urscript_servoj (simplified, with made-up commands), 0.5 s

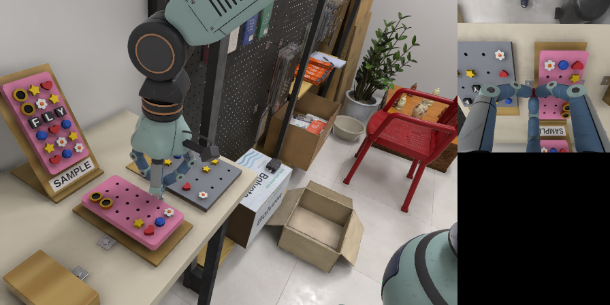R joints -36 35 94 -6 45 -38, 417 314 60, -1 0 -100, 22 98 0, 8, tips 0 -11 133, 10 6 134, -12 7 133. Torso joints 277. Base. Camera 71 549 464, 52 -60 -60, -67 -73 15
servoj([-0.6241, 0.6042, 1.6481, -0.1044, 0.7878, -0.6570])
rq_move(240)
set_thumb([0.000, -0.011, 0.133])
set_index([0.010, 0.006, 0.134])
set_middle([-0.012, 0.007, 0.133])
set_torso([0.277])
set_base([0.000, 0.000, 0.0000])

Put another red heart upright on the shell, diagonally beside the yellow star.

servoj([-0.7028, 0.6694, 1.5434, -0.1028, 0.8301, -0.5801])
rq_move(255)
set_thumb([0.000, -0.003, 0.128])
set_index([-0.002, -0.001, 0.125])
set_middle([0.000, 0.000, 0.124])
set_base([0.000, 0.000, -0.0001])
